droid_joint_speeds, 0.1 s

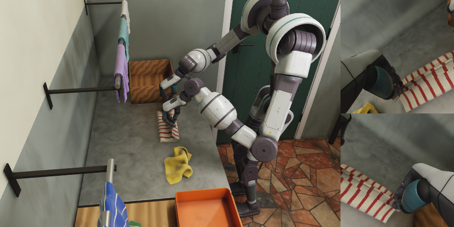R joints 30 37 -46 124 14 -87 54, 544 -107 912, 0 0 -100, 100 0 0, 0, tips 19 47 154, 26 64 155, 6 61 154. L joints 21 26 -32 124 8 -92 40, 546 107 917, -2 0 -100, -100 -1 2, 0, tips 21 -49 154, 29 -66 156, 5 -61 154. Torso joints 566. Base. Camera 666 1351 1913, -7 -79 -60, -100 10 -1

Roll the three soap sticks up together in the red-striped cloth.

[0.08, -0.07, 0.01, -0.22, 0.04, 0.11, -0.08, 1.00, 0.000, 0.000, 0.000, 0.000, 0.000, 0.000, 0.000, 0.000, 0.000, 0.11, -0.06, 0.01, -0.23, 0.03, 0.11, -0.06, 1.00, 0.000, 0.000, 0.000, 0.000, 0.000, 0.000, 0.000, 0.000, 0.000, 0.000, 0.000, 0.000, 0.00]
